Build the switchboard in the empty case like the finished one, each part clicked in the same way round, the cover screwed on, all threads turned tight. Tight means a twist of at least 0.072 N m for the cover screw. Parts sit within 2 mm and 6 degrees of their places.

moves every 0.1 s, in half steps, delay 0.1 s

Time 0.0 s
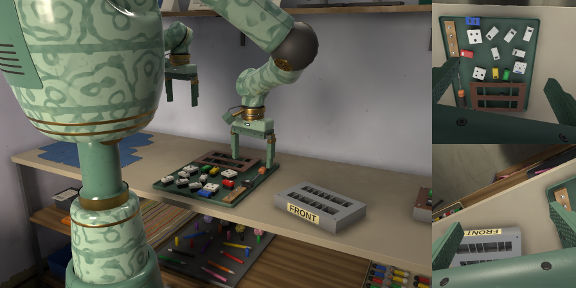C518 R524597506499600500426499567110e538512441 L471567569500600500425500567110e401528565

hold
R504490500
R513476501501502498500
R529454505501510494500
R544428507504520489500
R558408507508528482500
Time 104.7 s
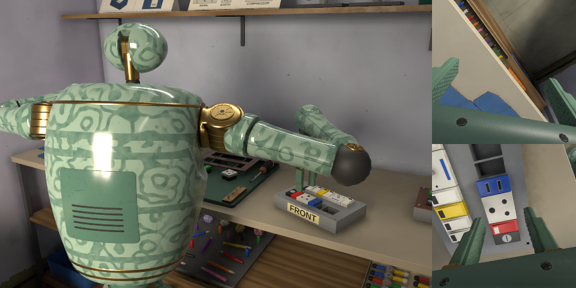C518 R567626525499600500427499432050e577576456 L374618593500600500402500481110e319572547

R429496582500436500500
R415494590502422501500
R405496589502414501500
R398496585502406501500
R396496579502404501500
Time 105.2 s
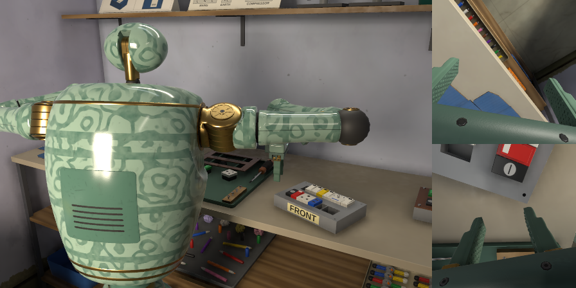C518 R545625548500600499486499401050e583559492 L374619593500600500402500481110e319572547

R392494575503402502500
R386494569503396504500
R383496561501396503500
R379496556502396501500e430492621
R377496552502396501500e421498612
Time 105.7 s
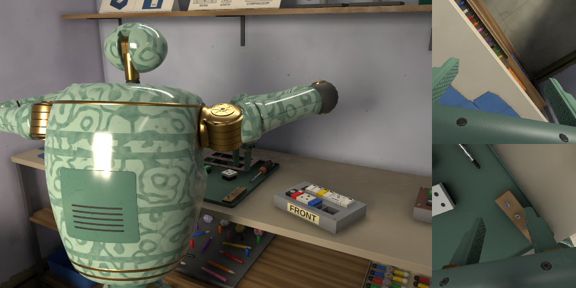C518 R514625567501600499573499431050e569552528 L374619593500600500402500481110e319572547

R375494543502398501500e418506598
R372494536501398503500e411514590
R371496531501402503500e408520579
R370498524501408503500e398524571
R375504515502418501500e401526559
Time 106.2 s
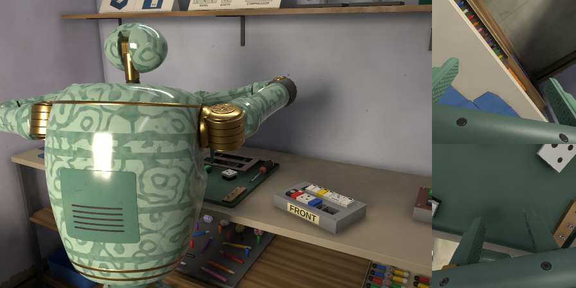C518 R480624577501600499598500518050e543556552 L374619593500600500402500481110e319572547

R385510509502426501500e406530546
R404520504501440503500
R429526499501456503500
R457530499502472501500
R479526500502486501500
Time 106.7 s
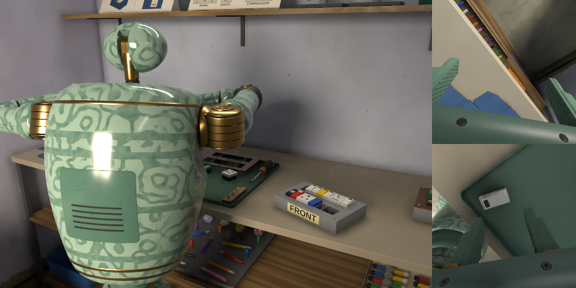C518 R455629578501600499573500568050e523564560 L374619593500600500402500481110e319571547

R493516501
hold
hold
hold
R501506498500498500500
R501516498
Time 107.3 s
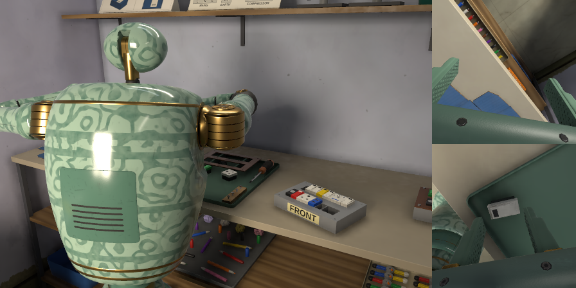C518 R453632578500600500571500570050e523567560 L374619593500600500402500481110e319571547

R501528498
R499536497
R498530499
R500520500
hold
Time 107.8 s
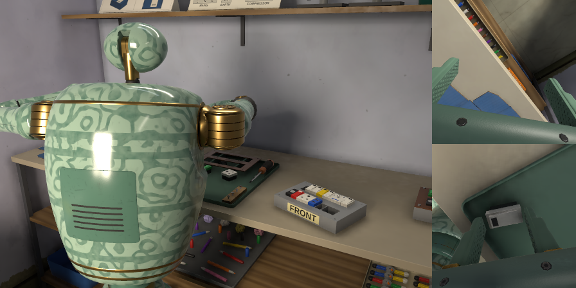C518 R453640578500600500570500571050e522572560 L374619593500600500402500481110e319571547

R501502498
hold
R501498498500500500484
R500498500
hold
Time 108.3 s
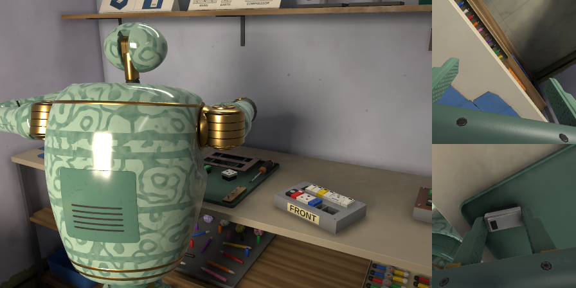C518 R453640578500600500570500571043e522572560 L374619593500600500402500481110e319571547

hold
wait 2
R501482498
R501464498
R503450499500502500500
R509444500500506500500
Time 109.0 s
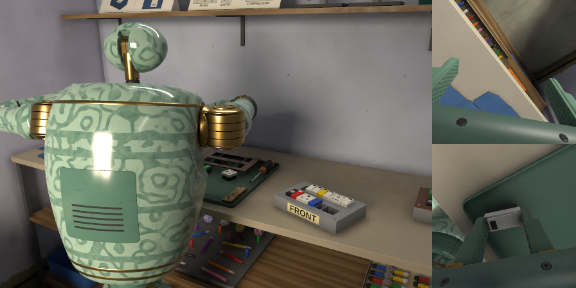C518 R453635578500600500570500571043e523568560 L374619593500600500402500481110e319571547

R524448502500516500500
R544456504500526500500
R569468504500536500500
R588478503500546500500
R606486500498558499500
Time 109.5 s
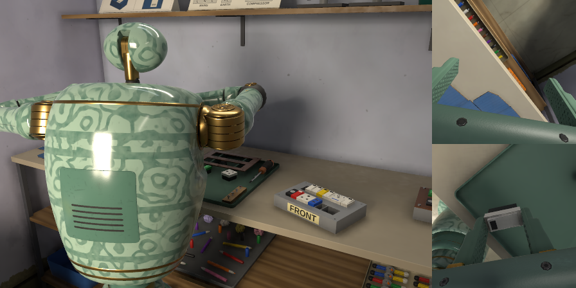C518 R465624579500600501585500552043e536559556 L374619593500600500402500481110e319571547

R619492493498566499500
R625496485500574500500
R625496481500578500500e592478425
R626496472498582499500e585476417
R624496466498586499500
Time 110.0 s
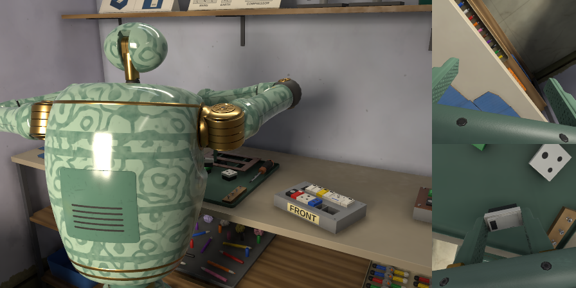C518 R498622577499600501599501488043e562553537 L374619593500600500402500481110e319572547

R620496457498586499500
R620498450498588499500
R616498444498588499500
R614496440498588499500
R609496433498588499500
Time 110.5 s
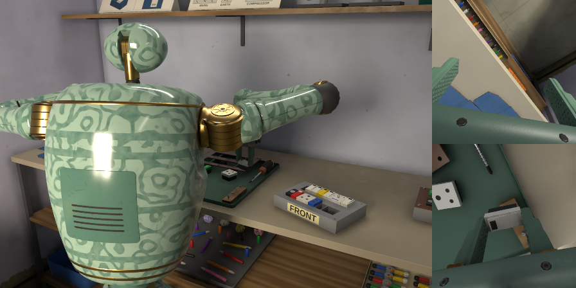C518 R530621564499600501559501419043e579555507 L374619593500600500402500481110e319572547

R606498424498588499500
R600498419497586498500
R595498416497584498500
R592498409498582499500
R586498404498576499500e474564378
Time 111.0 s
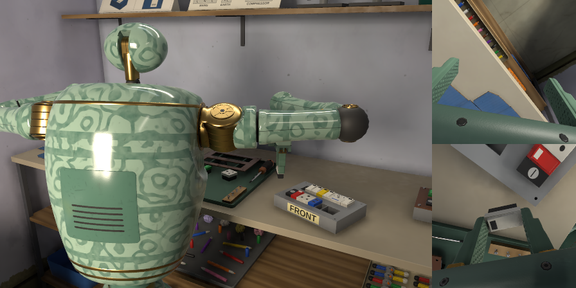C518 R557620543499600501482500402043e582567471 L374619593500600500402500481110e319572547

R580502398497572498500e463564385
R570506399497566498500
R558512409497556498500
R544518426497542498500
R527524451498526499500
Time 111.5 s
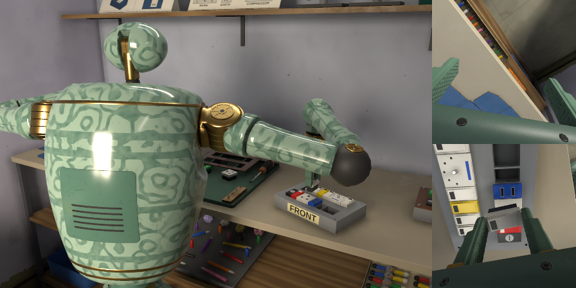C518 R576622518499600500429500429043e571579445 L374619593500600500402500481110e319571547

R515524474499512497500
R506514490e492512493
R501504498500502500500e498506499
Re500502500
hold
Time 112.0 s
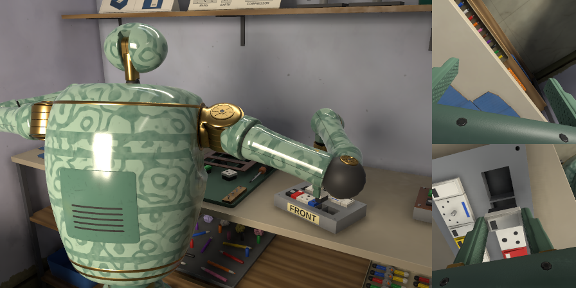C518 R579626513500600500423500436043e568582442 L374619593500600500402500481110e319572547

hold
R501506498
R501512498499500502500
R501518498
R498524499
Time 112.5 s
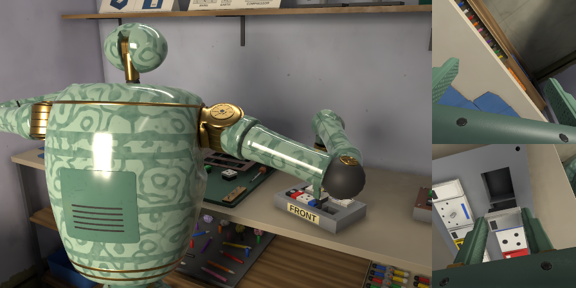C518 R579628513499600500423499436043e568582442 L374619593500600500402500481110e319572547

R498526499e495518502
R500524500
R500526500
R500528500
R501526498
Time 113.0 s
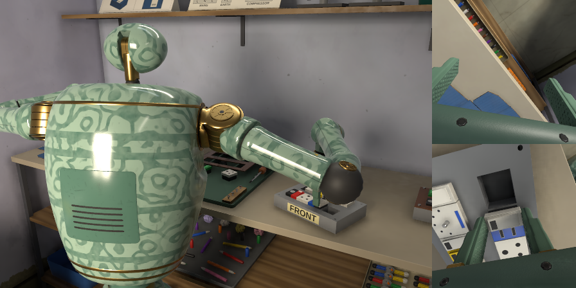C518 R579634513500600500423500436043e567585442 L374618593500600500402500481110e319572547

R501526498
R501512498499500502500
R501502498
R501498498
hold
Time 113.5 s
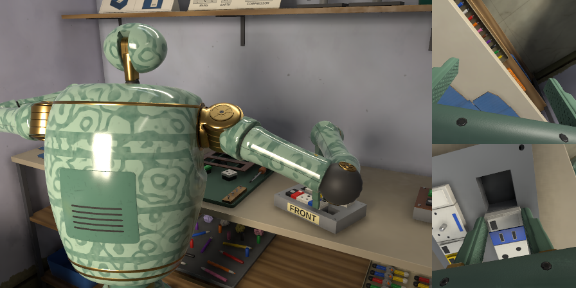C518 R579635513500600500423500436043e567585441 L374619593500600500402500481110e319572547

hold
hold
R500498500499500502510
R500498500499500502507e501504503
hold
hold
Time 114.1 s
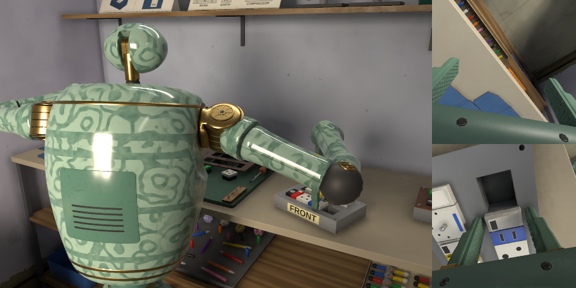C518 R579635513499600500423499436050e567586442 L374618593500600500402500481110e319572547

R499498497
R501486498
R499472502500498500500
R490468517500494500500
R479470538500488500500
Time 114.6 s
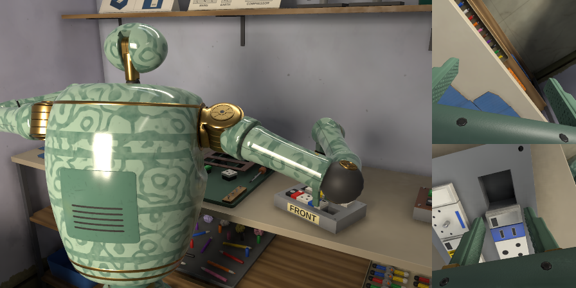C518 R579631513499600500424499435050e569583443 L374618593500600500402500481110e319572547

R461476565500474500500e540474559
R449484586500462500500e548468586
R440488599500452500500e551450602
R434490601500446500500e544434614
R428492600502442501500
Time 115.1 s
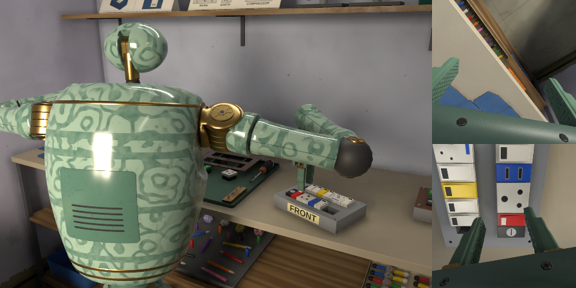C518 R566627535500600499449499414050e581570468 L374619593500600500402500481110e319572547

R426494599503440502500
R423494597503440502500
R419494595503438499500
R413494594503436499500
R413494589502438501500
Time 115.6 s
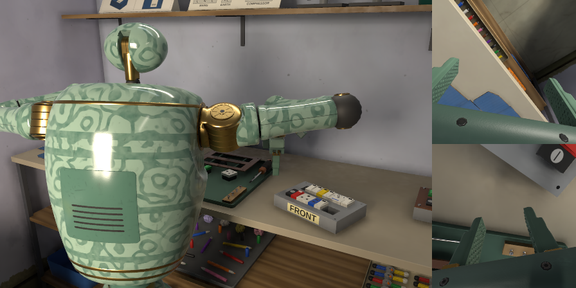C518 R545625561501600499503499400050e580554504 L374619593500600500402500481110e319572547

R411494585503440502500
R410494583503444502500
R412500575502450501500
R417508566502456501500
R432518551502466501500
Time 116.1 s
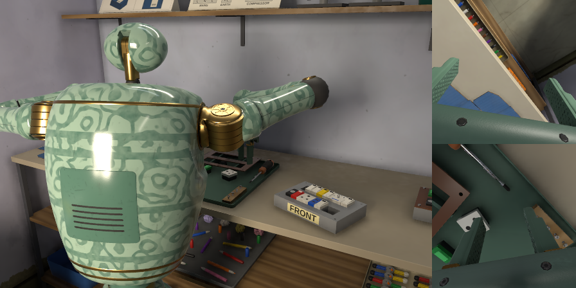C518 R520625583501600499553499415050e565552532 L374619593500600500402500481110e319572547

R452526537502474501500
R471528523502482501500
R487526511
R495516504502498501500
hold
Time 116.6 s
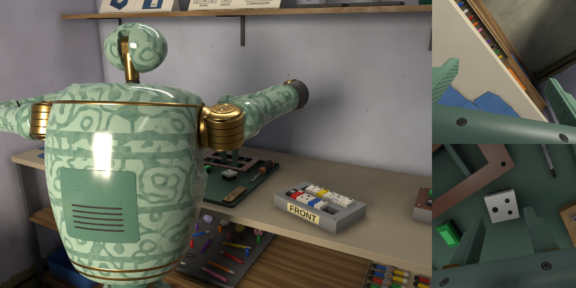C518 R511632590500600499567499425050e559556540 L374619593500600500402500481110e319572547

hold
hold
R501508498
R501516498
R500528500
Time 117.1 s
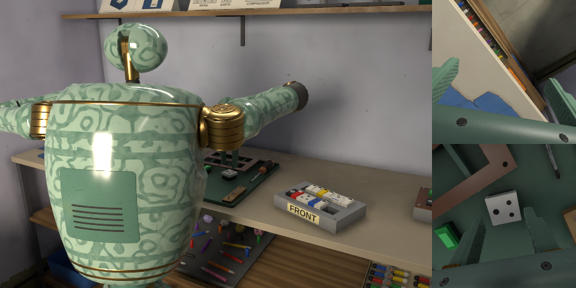C518 R511634590500600499567500426050e559557540 L374619593500600500402500481110e319572547

R500536500
R501532498
R501520498
hold
hold
